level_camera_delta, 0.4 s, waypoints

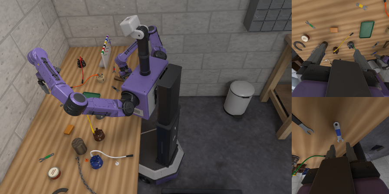R -194 1123 1180, 23 91 -35, 84 0 54, 36. L -587 805 856, 0 100 0, 45 0 90, 94. Base. Camera 1186, -4 74 68, 100 6 0

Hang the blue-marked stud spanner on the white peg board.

R500546499499501500500 L500500500
